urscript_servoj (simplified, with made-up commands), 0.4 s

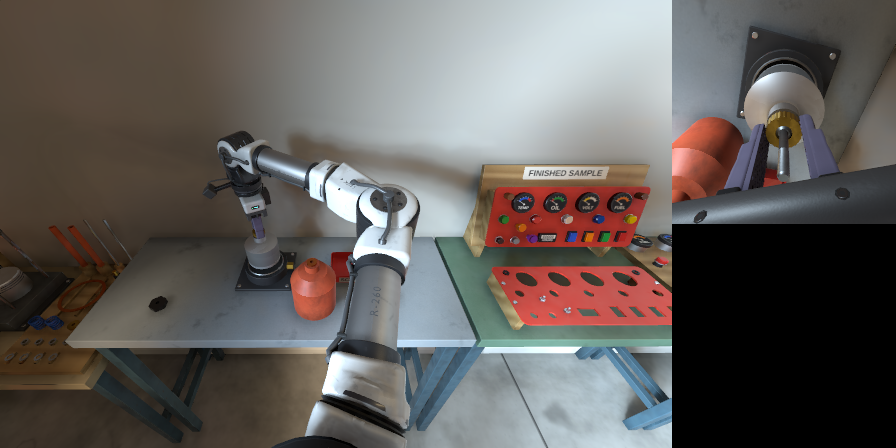R joints 32 101 -90 79 -79 93 -59, 827 80 1017, -1 -1 -100, 96 27 -1, 31. Torso joints 669. Base. Camera 254 -17 1472, 76 -15 -63, -20 -98 0
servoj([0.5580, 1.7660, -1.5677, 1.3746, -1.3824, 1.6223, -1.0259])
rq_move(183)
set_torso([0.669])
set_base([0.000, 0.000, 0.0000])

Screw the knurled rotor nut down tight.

servoj([0.5573, 1.8068, -1.6172, 1.3765, -1.3327, 1.5792, -0.0761])
rq_move(211)
set_base([0.000, 0.000, 0.0002])
